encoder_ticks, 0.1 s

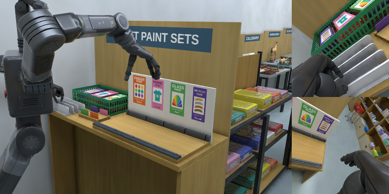R joints 3 122 19 119 106 -61 40, 381 -325 405, 0 0 -100, 100 0 0, 96, tips 15 -12 123, 21 106 124, 4 106 125, -13 107 122, -28 104 102. L joints 94 133 -117 112 71 -26 9, 179 615 80, 10 4 -99, -92 -38 -11, 8, tips 15 -30 125, 15 -63 126, 6 -44 75, -10 -40 66, -21 -39 59. Torso joints 378. Base. Camera -43 -1303 613, 40 88 -26, 91 -41 2
2082,3436,2263,3401,3251,1349,2499,96,15,-12,123,21,106,124,4,106,125,-13,107,122,-28,104,102,3118,3567,717,3324,2858,1752,2149,8,15,-30,125,15,-63,126,6,-44,75,-10,-40,66,-21,-39,59,378,0,0,2048

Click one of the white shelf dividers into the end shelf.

2082,3436,2263,3401,3251,1349,2499,96,15,-12,123,21,106,124,4,106,125,-13,107,122,-28,104,102,3120,3569,702,3318,2858,1767,2141,8,15,-30,125,16,-63,125,6,-43,75,-10,-40,66,-21,-39,59,378,0,0,2048
